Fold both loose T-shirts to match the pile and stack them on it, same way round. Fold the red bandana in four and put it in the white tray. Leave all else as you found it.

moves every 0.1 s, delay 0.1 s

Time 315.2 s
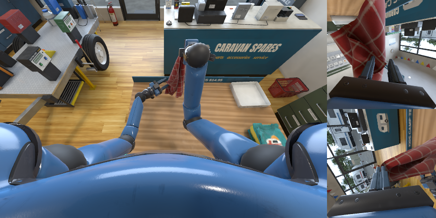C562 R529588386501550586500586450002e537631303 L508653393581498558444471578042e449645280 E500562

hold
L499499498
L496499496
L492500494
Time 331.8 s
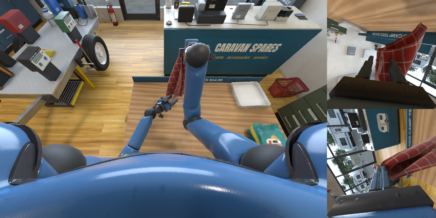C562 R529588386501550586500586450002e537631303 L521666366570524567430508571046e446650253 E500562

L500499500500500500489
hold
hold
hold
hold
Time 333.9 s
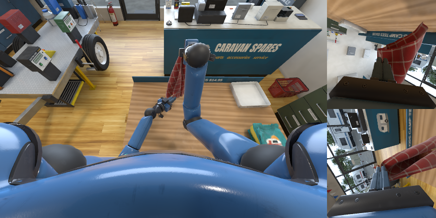C562 R529588386501550586500586450002e537631303 L521666366570524567430508571006e447650253 E500562

hold
hold
hold
hold
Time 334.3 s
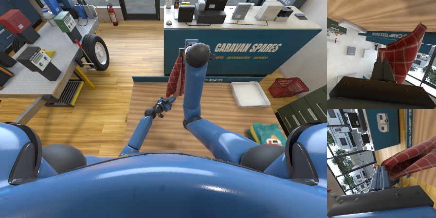C562 R529588386501550586500586450002e537631303 L521666366570524567430508571006e447650253 E500562

R500500499 L495499499500500502500
R500501498 L489499499501501504500
R501502497499500500500 L483498499501501506500
R501503497498500500500 L478497499501501509500
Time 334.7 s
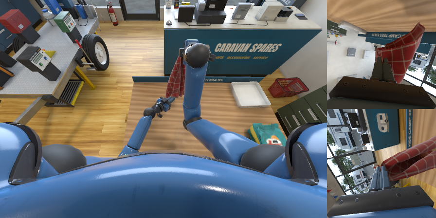C562 R529588385501550586500586450002e537631303 L518666366570526567430505571005e446650253 E500562

R502504496497500500500 L472496498501502511500
R503506495497500500500 L467495498501502513500
R504507494497500500500 L466493497501502514500
R504507492497500500500 L466491497501502515500
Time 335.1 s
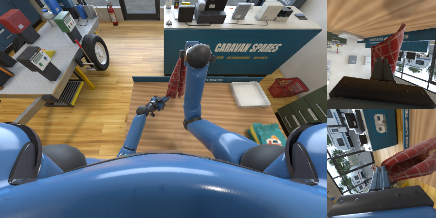C562 R530590384501554584500584446002e538631303 L506664365567536565432493573006e445650250 E500562

R504508492497500500500 L466490497501502516500
R504510491496500500500 L466488498502502516500
R505511491496500500500 L468487498502502516500
R505511490497500500500 L470485498502502516500
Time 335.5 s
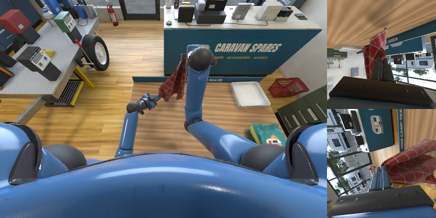C562 R531594380501558581500581442002e539633301 L491660364559549565438476575006e445650249 E500562

R506511490497500500500 L471484497501502517500
R506511489496500500500 L472482498501502517500
R506512489496500500500 L474481498502503516500
R505512489496500500500 L475479498502503516500
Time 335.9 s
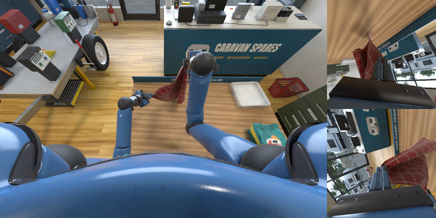C562 R534599376501562578500578438002e541635298 L478653363547560564449460576006e445650252 E500562

R505513489496500500500 L478478498501502517500
R506513489497500500500 L480477499501502517500
R507513488497500500500 L482476499502502516500
R507513488496501500500 L483475498502502516500
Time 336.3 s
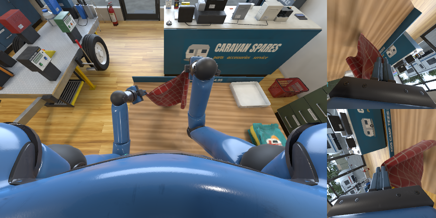C562 R536605371501566575500575434002e543638294 L468643362534569564463447576006e446650259 E500562

R506514488496501500500 L486474498502502516500
R506514487496500500500 L488473499501503516500
R507515487496500500500 L492472499501503517500
R507515488497500500500 L495472498502502516500
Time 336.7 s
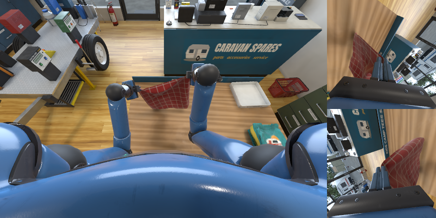C562 R539611366501570571499571430002e545641289 L461632361519573565480438576006e446648269 E500562

R506513489497500500500 L497474498502502514500
R505510490 L498478499501502512500
R504508493498500500500 L499484500501501509500
R502506495 L499490500500500506500
